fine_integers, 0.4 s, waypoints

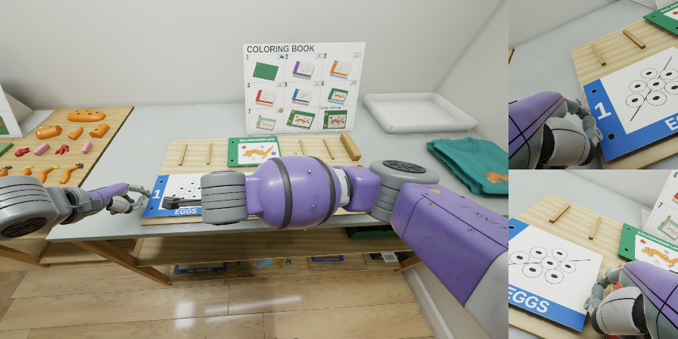R 412 75 27, -10 21 -97, 99 -9 -12, 0, tips 33 78 95, 27 111 121, 5 40 64, -10 38 59. L 412 278 27, -11 -20 -97, -99 -8 12, 0, tips 33 -78 95, 27 -110 121, 5 -40 64, -10 -38 59. Base. Head -3 49. Camera 179 -5 458, 65 -4 -76, -6 -100 0
41217,7545,2739,-21668,-19593,-979,0,3312,7833,9459,2680,11112,12095,517,4004,6368,-964,3795,5851,41223,27846,2680,21553,-19681,854,0,3255,-7821,9476,2670,-10998,12096,528,-4045,6398,-969,-3755,5865,0,0,0,-604,8617

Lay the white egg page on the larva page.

41087,7670,4821,-21643,-19596,-977,0,3318,7841,9435,2980,11012,12095,514,4005,6359,-962,3797,5843,41203,27620,4741,21410,-19730,918,0,3249,-7827,9480,3070,-10979,12157,528,-3995,6421,-967,-3758,5857,-2,3,0,-618,8618
